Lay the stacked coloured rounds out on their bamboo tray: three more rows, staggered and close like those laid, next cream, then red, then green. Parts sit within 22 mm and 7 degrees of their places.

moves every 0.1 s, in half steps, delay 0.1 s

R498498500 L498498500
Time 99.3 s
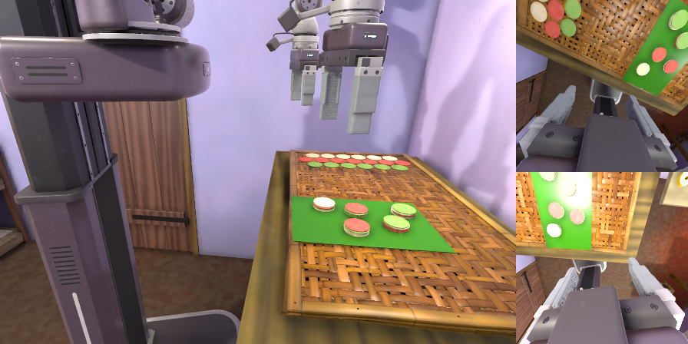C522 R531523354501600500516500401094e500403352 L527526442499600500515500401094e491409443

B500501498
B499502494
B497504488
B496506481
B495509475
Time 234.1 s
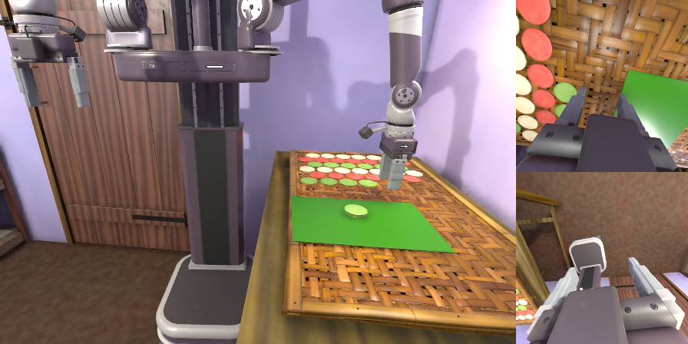C522 R395522393500600499400500502094e399403425 L585577419500600501491501400059e567453431

L420498430
L420498430
L421500434
L426502438
L444508454
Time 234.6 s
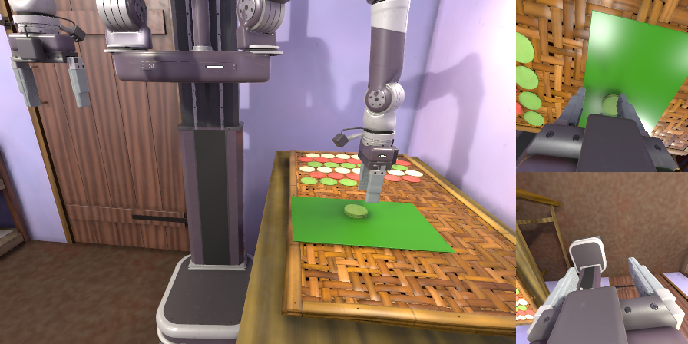C522 R395522393500600499400500502094e399403425 L564577401500600501491501400059e554451413

L464512471
L482512486
L494510496
hold
hold
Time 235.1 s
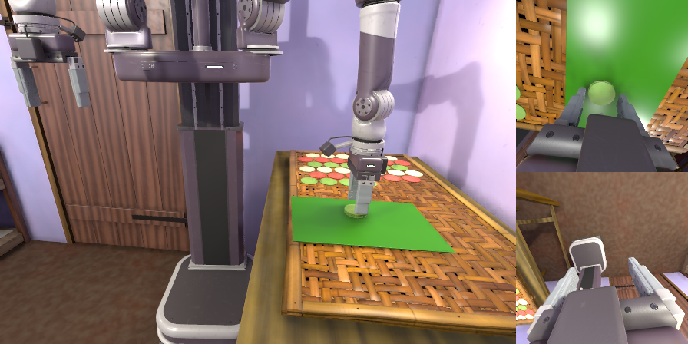C522 R395522393500600499400500502094e399403425 L557580395500600501491501400059e548454406

hold
hold
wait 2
L497498504
hold
hold
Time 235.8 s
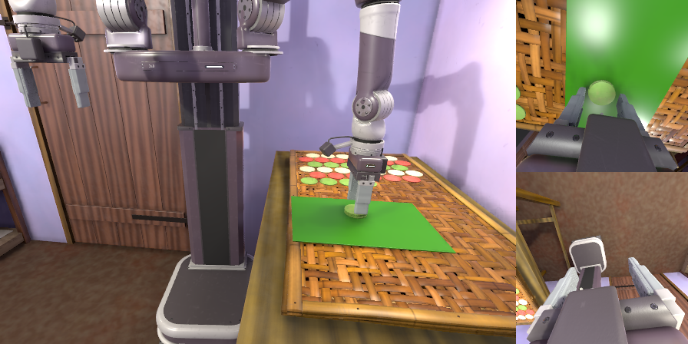C522 R395522393500600499400500502094e399403425 L557580395499600501491501400059e548454406

hold
L498508501
L498516501
L498512501
L498504501
L498500501
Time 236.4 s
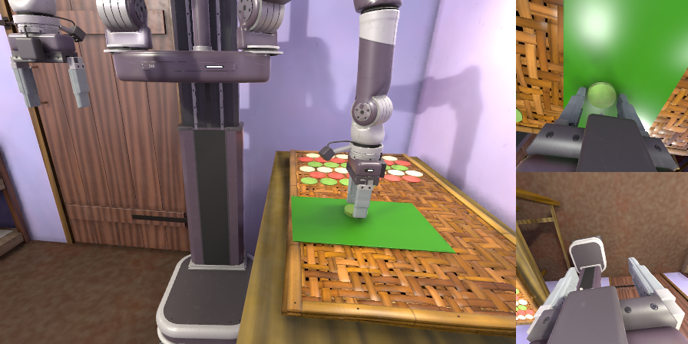C522 R395522393500600499400500502094e399403425 L557582395499600501491501400059e548457406

hold
L499498503500500500495
hold
hold
L498498501500500500496
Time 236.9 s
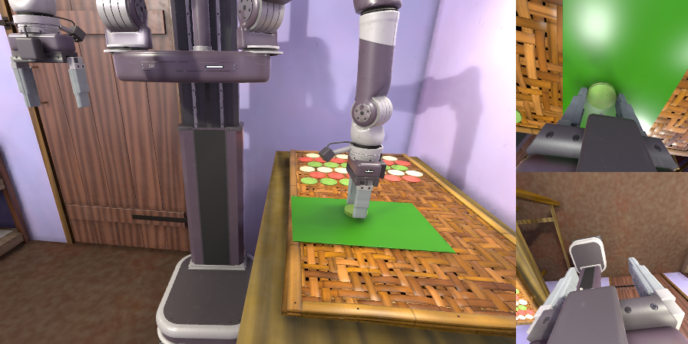C522 R395522393500600499400500502094e399403425 L557583395499600501491501400054e548457406

hold
hold
hold
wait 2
L502488504
L504470509
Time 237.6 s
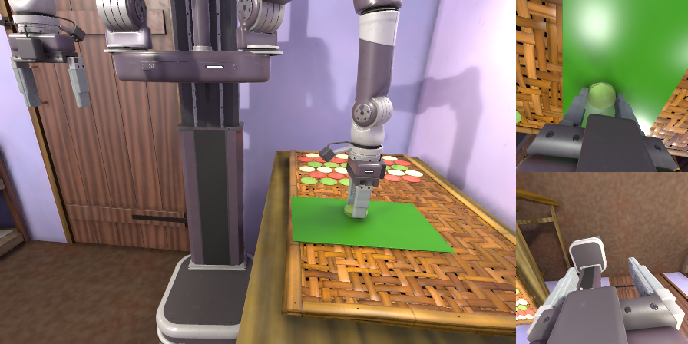C522 R395522393500600499400500502094e399403425 L557583395499600501491501400051e548457406

L519464526
L543470552
L559480572
L567492579
L570500582
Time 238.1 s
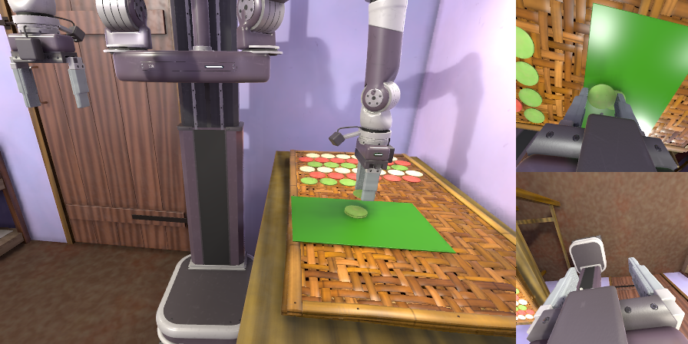C522 R395522393500600499400500502094e399403425 L565576405499600501491501400050e555450415

L569502582
L569502582
L569502584
L569506582499500498500
L565514580
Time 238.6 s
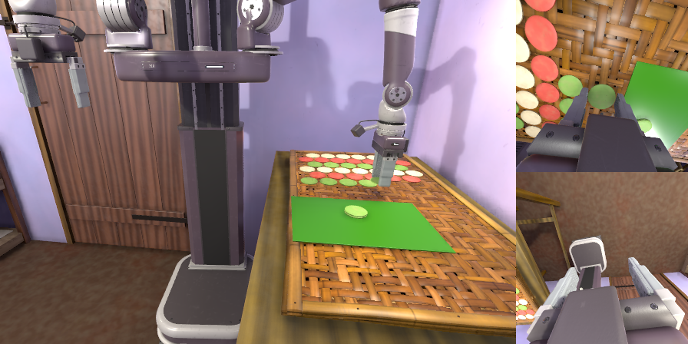C522 R395522393500600499400500502094e399403425 L584577427499600500491500400050e568452434

L551524564
L529532537
L514528515
L503518505
L499508503
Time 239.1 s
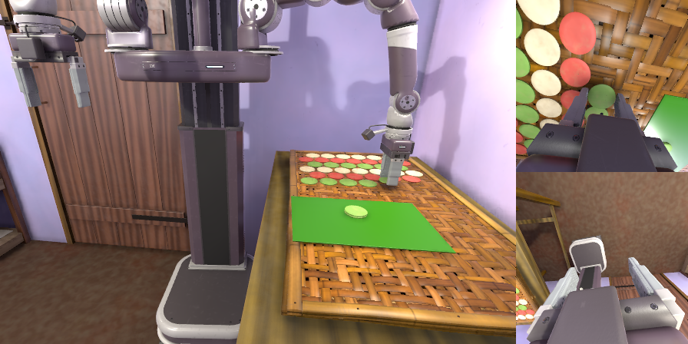C522 R395522393500600499400500502094e399403425 L596583440499600500491499400050e574460446

hold
hold
L498498501500500500505
hold
hold
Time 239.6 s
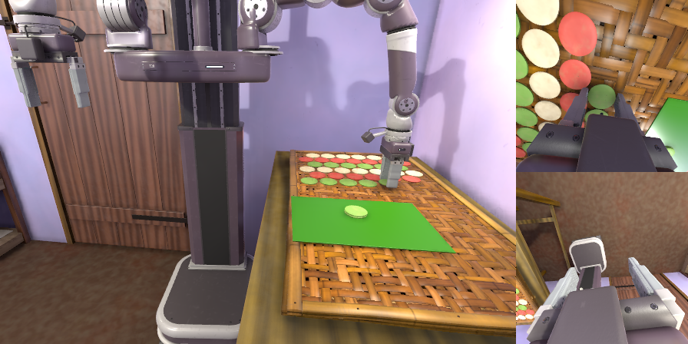C522 R395522393500600499400500502094e399403425 L596585440499600500491500400052e574461446

hold
L498496501
L495480498
L489466490
L468464466
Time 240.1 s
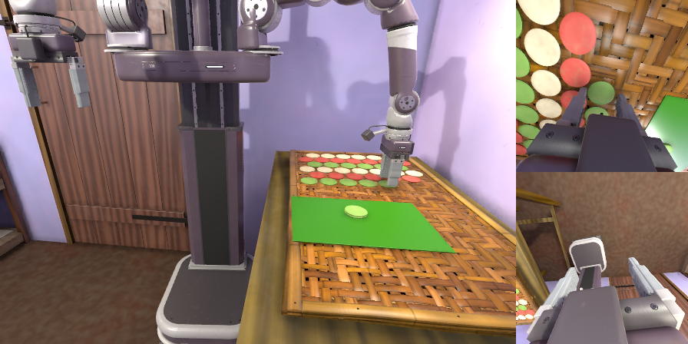C522 R395522393500600499400500502094e399403425 L596582440499600500491500400055e574460446

L448470443500500500504
Re501500502 L437482430e477476433
L434494423
L431500422
L430500425
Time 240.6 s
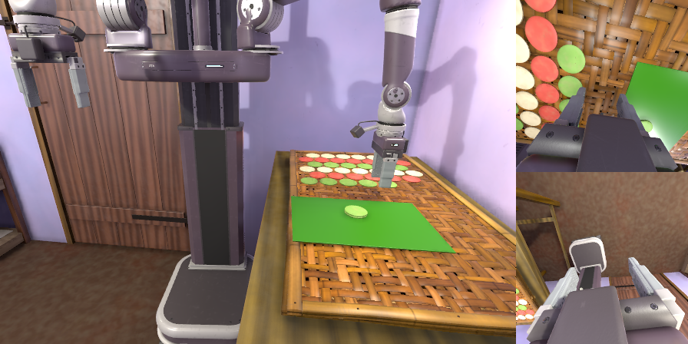C522 R395522393500600499400500502094e399403425 L581577423499600501491500400059e568452432

L430498423
L430498423
L433500426
L437504430
L452510447
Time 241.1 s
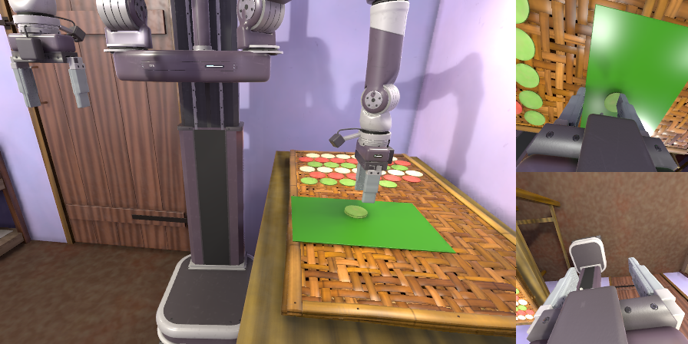C522 R395522393500600499400500502094e399403425 L562577402500600501491501400059e555451413

L471514467
L486512485
L496508495
L498504501
hold
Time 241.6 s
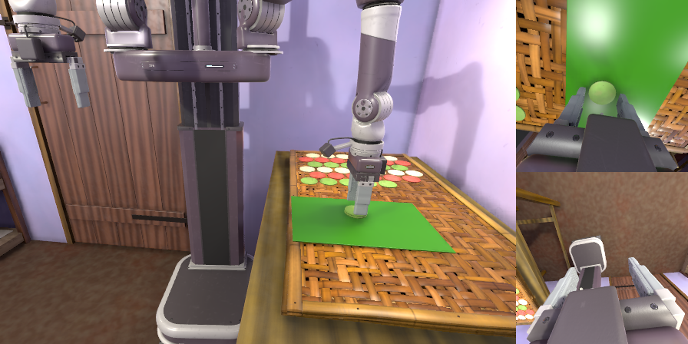C522 R395522393500600499400500502094e399403425 L557581395499600501491500400059e549455406

hold
hold
L500506500
L500516500
L498512501
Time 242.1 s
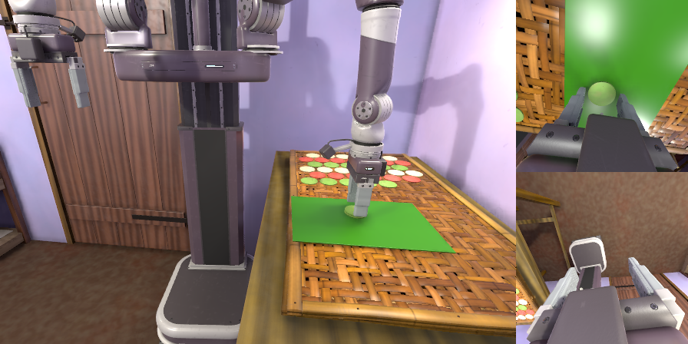C522 R395522393500600499400500502094e399403425 L557582395499600500491500400059e549456406

L498504501
L499500503
hold
hold
L498498501500500500494
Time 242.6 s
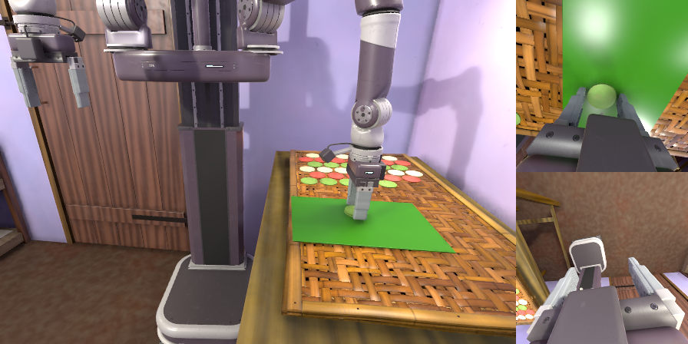C522 R395522393500600499400500502094e399403425 L557584395499600500491500400059e549458406

hold
hold
hold
L499498503500500500496
hold
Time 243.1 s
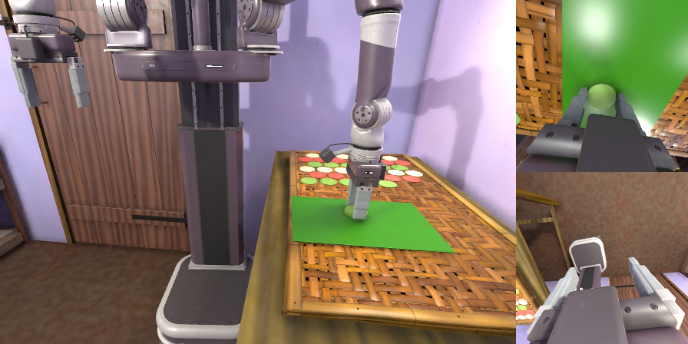C522 R395522393500600499400500502094e399403425 L557584395499600501491500400051e549458406

hold
hold
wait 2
L499494503
L503480505
L511466510
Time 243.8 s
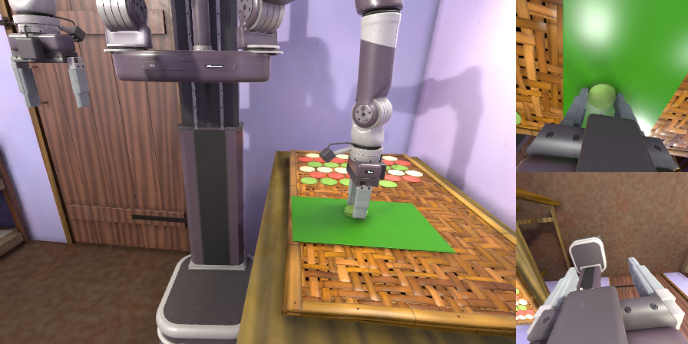C522 R395522393500600499400500502094e399403425 L557583395499600501491501400050e549457406

L534464530
L558472552
L572486563
L577496567
L580500568
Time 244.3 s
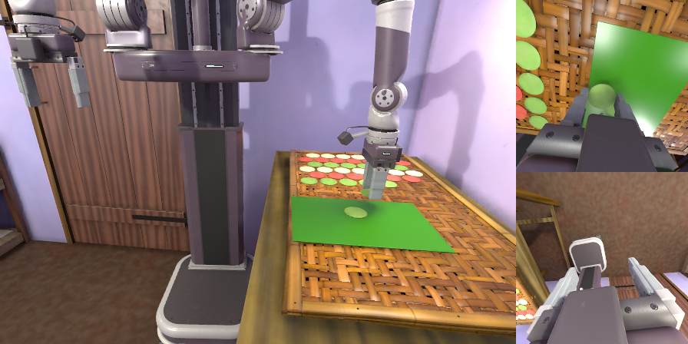C522 R395522393500600499400500502094e399403425 L571577407499600500491500400050e557451416

L580500568
L579500566
L580498568
L580498570
L580500568501500497500
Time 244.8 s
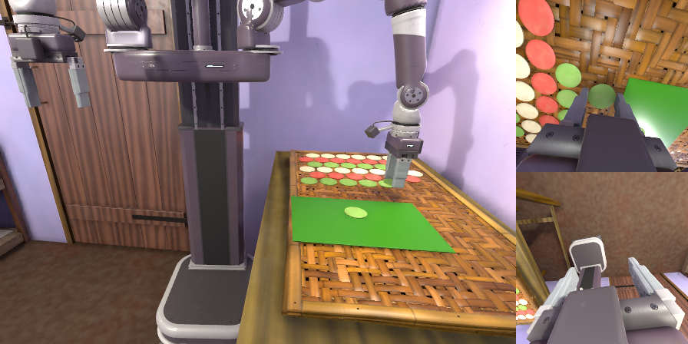C522 R395522393500600499400500502094e399403425 L593577425498600500491500400050e570454433

L575510564
L568520558
L546526540
L523530520
L508522507
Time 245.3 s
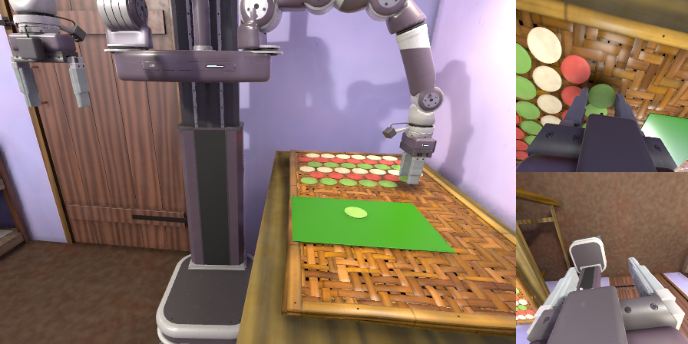C522 R395522393500600499400500502094e399403425 L610582439499600500491500400050e576463447

L501512502
L498504501
hold
hold
L498498501500500500505
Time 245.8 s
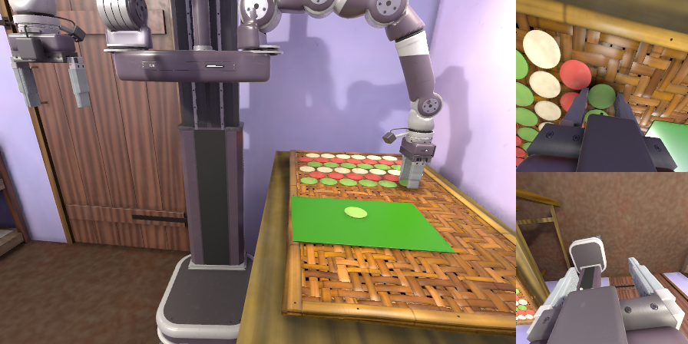C522 R395522393500600499400500502094e399403425 L611585439499600500491500400050e576467447

hold
hold
hold
hold
L496488497
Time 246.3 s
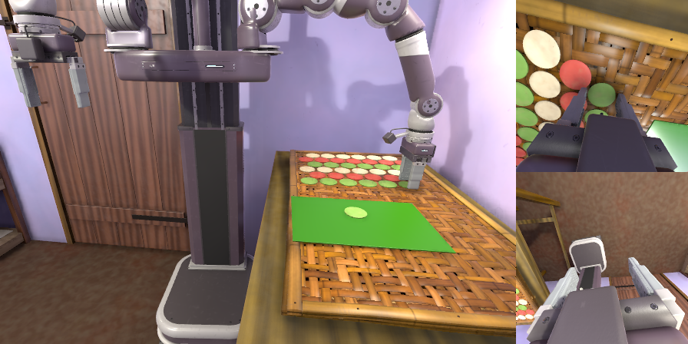C522 R395522393500600499400500502094e399403425 L611585439499600500491500400055e576467447

L493470495
L473464482
L449468463500500500505
L432478446
L424490439
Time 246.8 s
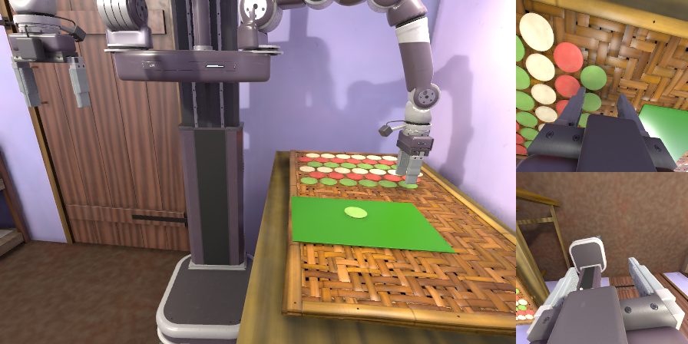C522 R395522393500600499400500502094e399404425 L603578433500600500491500400060e574459443

L420498436
L419500437
L419500437
L419500437
L419500437
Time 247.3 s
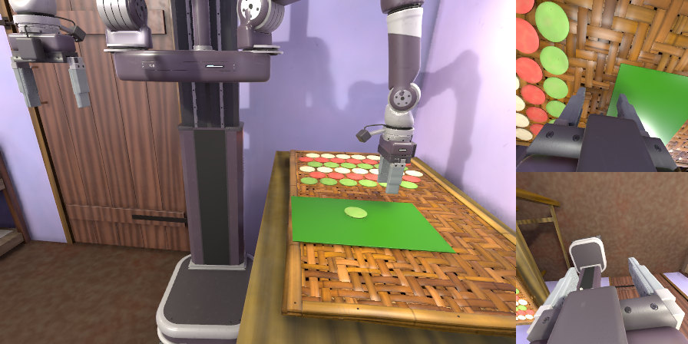C522 R395522393500600499400500502094e399403425 L582578415500600501491501400060e566454427

L420500436
L421502438
L422504440
L438508450
L458512469
